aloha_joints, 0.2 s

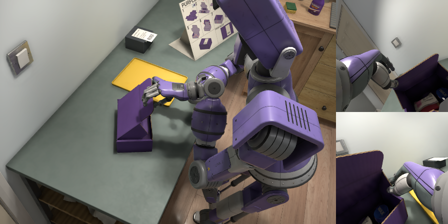R joints 18 46 -45 130 -44 -68 134, 445 -171 109, 77 35 -54, 58 -75 33, 0, tips 17 38 125, 21 55 127, 4 52 125, -12 47 122. L joints 39 -2 -67 133 -59 -107 42, 386 -26 232, 61 13 -78, -77 -14 -62, 31, tips 15 -24 124, 21 -70 125, 4 -70 125, -12 -71 122. Torso joints 487. Base. Camera 281 683 994, 4 -66 -75, -99 -15 8
[0.675, -0.029, -1.166, 2.319, -1.023, -1.860, 0.732, 0.32, 0.015, -0.024, 0.124, 0.021, -0.070, 0.125, 0.004, -0.070, 0.125, -0.012, -0.071, 0.122, 0.315, 0.806, -0.780, 2.272, -0.766, -1.195, 2.336, 0.00, 0.017, 0.038, 0.125, 0.021, 0.055, 0.127, 0.004, 0.052, 0.125, -0.012, 0.047, 0.122, 0.487, 0.000, 0.000, 0.000]

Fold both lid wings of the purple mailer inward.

[0.711, -0.024, -1.131, 2.315, -0.860, -1.836, 0.742, 0.33, 0.015, -0.023, 0.124, 0.021, -0.070, 0.125, 0.004, -0.070, 0.125, -0.012, -0.071, 0.122, 0.317, 0.807, -0.781, 2.268, -0.764, -1.192, 2.333, 0.00, 0.012, 0.046, 0.122, 0.021, 0.047, 0.124, 0.004, 0.051, 0.124, -0.012, 0.047, 0.122, 0.487, 0.000, 0.000, 0.000]
